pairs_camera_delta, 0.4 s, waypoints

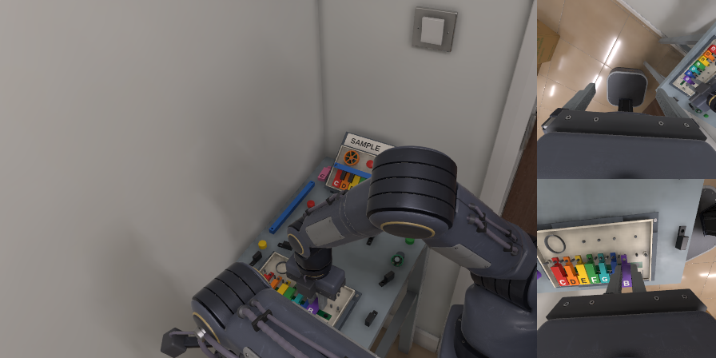R 104 258 970, 12 72 68, 81 32 -49, 15. L -9 293 628, 12 73 68, 13 -69 71, 110. Base. Camera 901, -12 -73 -68

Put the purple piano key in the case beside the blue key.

R: position x=+2 y=+3 z=+3 grip=-7 | base forward=+0 left=+0 turn_left=+0.0
